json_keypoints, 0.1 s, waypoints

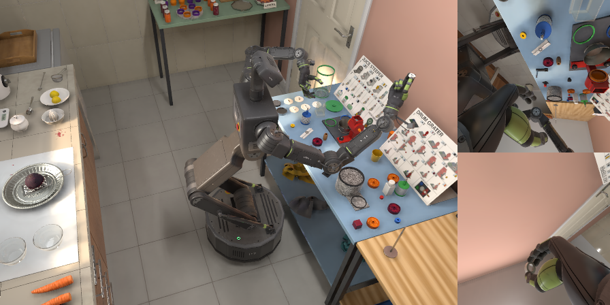R 652 -191 594, 17 5 98, 56 82 -14, 18, tips 15 29 124, 24 62 125, 6 62 125, -10 43 56, -22 42 51. L 401 167 298, 42 -91 -2, 47 19 86, 70, tips 15 -4 124, 24 -89 125, 7 -89 125, -10 -40 66, -22 -39 60. Base. Camera -360 -1422 1569, 12 68 -72, 99 -17 0
{"right": {"points": [631.6, -197.3, 476.2, 641.5, -206.3, 596.9, 662.7, -175.6, 591.6], "thumb": [14.8, 29.1, 124.0], "index": [23.7, 61.5, 125.2], "middle": [5.9, 62.2, 125.4], "ring": [-10.0, 43.2, 55.7], "little": [-22.2, 42.2, 51.1]}, "left": {"points": [351.3, 276.2, 300.4, 422.4, 175.9, 336.7, 380.2, 158.4, 259.0], "thumb": [14.6, -4.1, 124.4], "index": [23.8, -89.2, 125.4], "middle": [6.5, -89.5, 125.0], "ring": [-9.8, -40.4, 65.9], "little": [-21.5, -39.0, 59.5]}, "base": [0.0, 0.0, 0.000]}

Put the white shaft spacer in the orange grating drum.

{"right": {"points": [640.3, -176.7, 441.0, 651.2, -160.8, 560.0, 665.2, -142.1, 553.8], "thumb": [17.5, 46.4, 118.7], "index": [22.0, 51.7, 122.1], "middle": [5.6, 54.6, 121.9], "ring": [-10.1, 43.4, 55.6], "little": [-21.9, 42.2, 51.1]}, "left": {"points": [351.3, 275.7, 299.5, 422.4, 175.7, 337.0, 380.2, 157.5, 259.0], "thumb": [14.7, -3.8, 124.4], "index": [23.8, -89.4, 125.4], "middle": [6.5, -89.7, 125.0], "ring": [-9.8, -40.4, 66.0], "little": [-21.3, -39.0, 59.6]}, "base": [-0.1, 0.0, 0.000]}
